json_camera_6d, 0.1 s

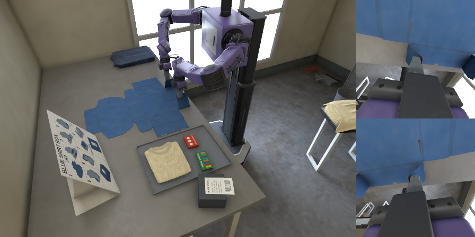R -74 -275 1523, 7 78 62, -38 -55 74, 0. L 10 -143 1368, 1 70 71, -38 -65 66, 0. Base. Camera 894, -5 -75 -66
{"right": {"position": [-0.074, -0.275, 1.523], "rotation": [-0.922, 0.286, -0.260, -0.381, -0.552, 0.741], "gripper": 0.000}, "left": {"position": [0.010, -0.143, 1.368], "rotation": [-0.924, 0.279, -0.261, -0.382, -0.652, 0.655], "gripper": 0.000}, "base": [0.000, 0.000, 0.000]}

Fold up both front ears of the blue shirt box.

{"right": {"position": [-0.082, -0.305, 1.515], "rotation": [-0.922, 0.286, -0.260, -0.384, -0.604, 0.699], "gripper": 0.005}, "left": {"position": [0.015, -0.154, 1.338], "rotation": [-0.924, 0.281, -0.258, -0.380, -0.604, 0.700], "gripper": 0.000}, "base": [0.000, 0.000, 0.000]}
